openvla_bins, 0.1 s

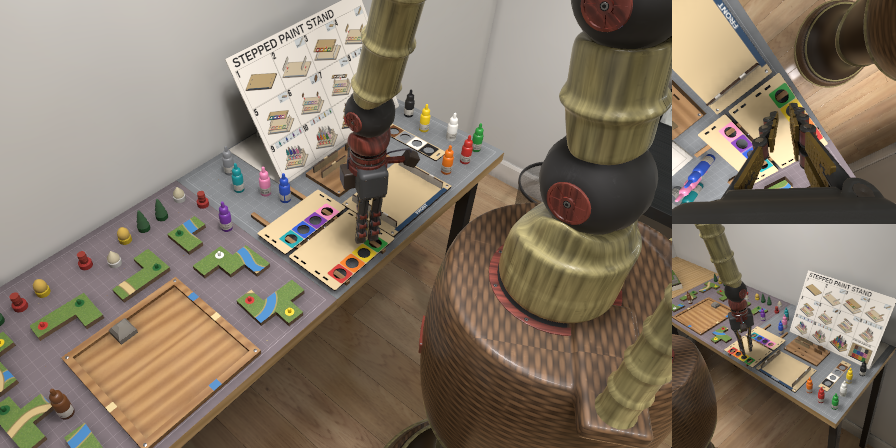R 56 8 1178, 0 69 73, 25 70 -67, 18. Base. Camera 1722, 0 -69 -72

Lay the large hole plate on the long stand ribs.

126 136 123 128 108 110 35 128 128 128
